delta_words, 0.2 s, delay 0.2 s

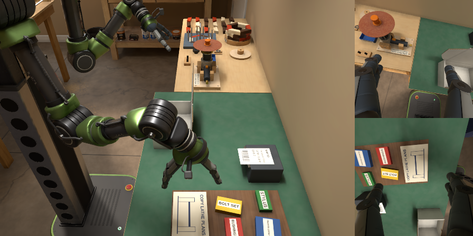R 21 626 485, 2 100 0, -100 2 1, 126, tips 0 -75 146, 12 74 147, -12 74 147. L -59 538 1204, 66 75 0, 3 -3 -100, 126, tips 0 75 146, 12 -74 147, -12 -74 147. Base. Camera 813, -2 64 77, 100 3 0

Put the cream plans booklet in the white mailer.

R right 6 down 2 away 2 tipaway 0t500500500i500500500m500500500 L right 7 down 3 away 2 tipaway 0t500500500i500500500m500501500 B501500500
